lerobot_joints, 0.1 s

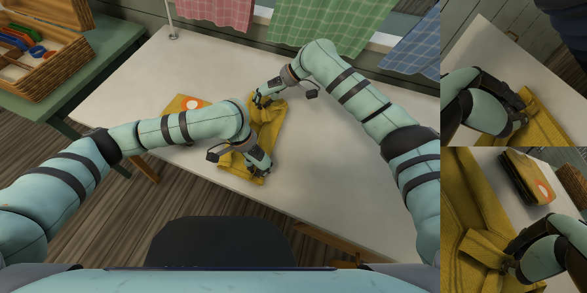R joints 55 42 -38 79 116 -90 -29, 537 -147 876, 0 0 -100, 2 100 0, 0, tips 11 35 102, 17 48 105, 3 48 105. L joints 60 19 -61 104 100 -84 -7, 308 -98 865, 0 0 -100, 44 90 0, 1, tips 13 -33 103, 19 -47 105, 3 -48 105. Torso joints 243. Base. Head 0 54. Camera 130 -1 1349, 47 0 -88, 0 -100 0
{"right_j1.pos": 55.3, "right_j2.pos": 41.7, "right_j3.pos": -38.0, "right_j4.pos": 78.9, "right_j5.pos": 116.2, "right_j6.pos": -90.4, "right_j7.pos": -29.0, "right_grip.pos": 0, "right_thumb_x.pos": 11.0, "right_thumb_y.pos": 35.2, "right_thumb_z.pos": 102.3, "right_index_x.pos": 17.1, "right_index_y.pos": 48.0, "right_index_z.pos": 104.7, "right_middle_x.pos": 3.3, "right_middle_y.pos": 48.2, "right_middle_z.pos": 104.7, "left_j1.pos": 59.6, "left_j2.pos": 18.9, "left_j3.pos": -61.3, "left_j4.pos": 104.2, "left_j5.pos": 99.7, "left_j6.pos": -84.4, "left_j7.pos": -7.4, "left_grip.pos": 2, "left_thumb_x.pos": 13.5, "left_thumb_y.pos": -33.3, "left_thumb_z.pos": 103.1, "left_index_x.pos": 18.6, "left_index_y.pos": -46.8, "left_index_z.pos": 105.1, "left_middle_x.pos": 3.4, "left_middle_y.pos": -47.7, "left_middle_z.pos": 104.6, "t1.pos": 242.6, "forward.pos": 0.0, "left.pos": 0.0, "turn_left.pos": 0.0, "pan.pos": 0.0, "tilt.pos": 54.4}

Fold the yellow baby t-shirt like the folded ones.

{"right_j1.pos": 55.2, "right_j2.pos": 41.2, "right_j3.pos": -38.2, "right_j4.pos": 78.8, "right_j5.pos": 115.3, "right_j6.pos": -89.7, "right_j7.pos": -28.6, "right_grip.pos": 21, "right_thumb_x.pos": 13.0, "right_thumb_y.pos": 24.2, "right_thumb_z.pos": 105.3, "right_index_x.pos": 18.1, "right_index_y.pos": 53.0, "right_index_z.pos": 105.7, "right_middle_x.pos": 3.3, "right_middle_y.pos": 53.2, "right_middle_z.pos": 105.7, "left_j1.pos": 59.5, "left_j2.pos": 19.4, "left_j3.pos": -61.1, "left_j4.pos": 104.3, "left_j5.pos": 100.0, "left_j6.pos": -84.4, "left_j7.pos": -7.8, "left_grip.pos": 20, "left_thumb_x.pos": 12.5, "left_thumb_y.pos": -25.3, "left_thumb_z.pos": 105.0, "left_index_x.pos": 17.6, "left_index_y.pos": -52.8, "left_index_z.pos": 105.0, "left_middle_x.pos": 3.4, "left_middle_y.pos": -52.7, "left_middle_z.pos": 105.6, "t1.pos": 242.6, "forward.pos": 0.0, "left.pos": 0.0, "turn_left.pos": 0.0, "pan.pos": 0.1, "tilt.pos": 54.3}
